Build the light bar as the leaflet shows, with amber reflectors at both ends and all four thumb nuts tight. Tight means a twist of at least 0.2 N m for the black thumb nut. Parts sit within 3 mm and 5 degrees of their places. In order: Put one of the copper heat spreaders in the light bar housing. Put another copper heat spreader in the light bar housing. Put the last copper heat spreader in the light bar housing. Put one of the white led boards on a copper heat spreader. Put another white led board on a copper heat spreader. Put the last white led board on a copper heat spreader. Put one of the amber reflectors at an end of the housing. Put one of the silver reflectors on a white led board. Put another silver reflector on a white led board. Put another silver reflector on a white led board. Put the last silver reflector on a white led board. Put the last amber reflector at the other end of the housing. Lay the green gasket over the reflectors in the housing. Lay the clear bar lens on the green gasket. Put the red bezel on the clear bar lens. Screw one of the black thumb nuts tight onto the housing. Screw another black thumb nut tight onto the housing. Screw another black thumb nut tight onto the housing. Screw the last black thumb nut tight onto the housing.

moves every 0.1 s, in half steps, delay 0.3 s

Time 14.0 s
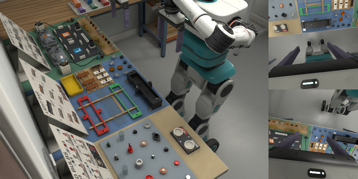C546 R475709592500600500554500416128e508647660 L538694515500600500446500584128e574642451

hold
B505500506
B519500520
B534501536
R493504493 B545502547
L497502494 B546502548
B538501540
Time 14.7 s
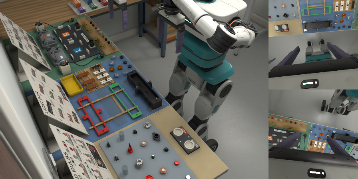C546 R468709582500600499559500419128e496648650 L535693508499600500441500581128e575642446

B523501524
hold
R505498506 L503498506
hold
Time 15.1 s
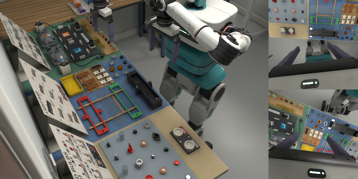C546 R452710555500600501568500427128e473647627 L528694490500600501432500573128e575642434

hold
R498500498
hold
hold
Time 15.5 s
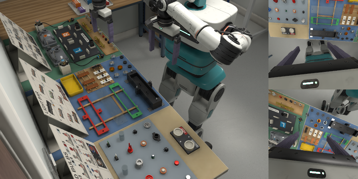C546 R453709556500600500568500427128e474647628 L528694491500600500432500573128e575642434

hold
hold
L519500486
L543500469
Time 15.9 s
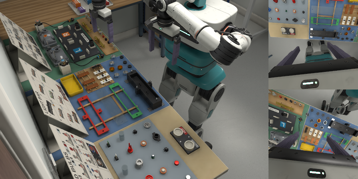C546 R453709556500600500568500427128e473647628 L528694491500600500432500573128e575642434

L575500448
L601500427
L624500411e648534449
L641500401e675544462
